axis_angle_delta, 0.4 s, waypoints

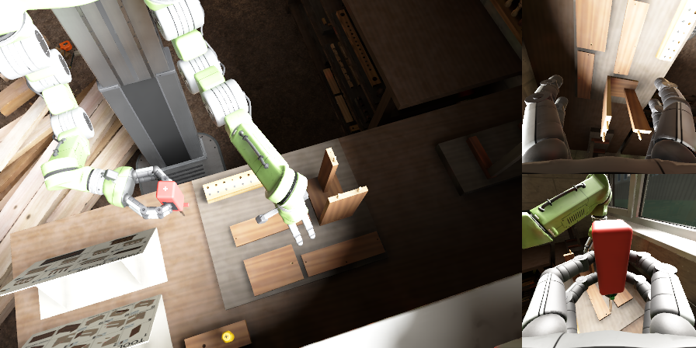R 525 58 1298, 45 88 -17, 89 -46 0, 35, tips 18 -23 145, 18 28 147, -18 28 146, -18 -23 145. L 616 343 1148, -3 12 -99, -99 -17 0, 126, tips 18 74 146, 18 -74 146, -18 -74 146, -18 74 146. Base. Camera 901 188 2208, -37 10 -92, 30 95 -2

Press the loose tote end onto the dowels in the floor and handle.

right position: 0.0 0.0 0.1; rotation: 0.62 -0.34 0.71 0.1; gripper: 2.0; thumb: 0.0 3.8 -2.1; index: -0.2 -5.4 -3.2; middle: -0.2 -5.4 -3.2; ring: -0.1 4.9 -3.5
left position: 7.8 -10.4 -1.2; rotation: -0.62 -0.09 -0.78 10.8; thumb: 0.0 0.0 0.0; index: 0.0 0.0 0.0; middle: 0.0 0.0 0.0; ring: 0.0 0.0 0.0
base: 0.0 0.0 0.0
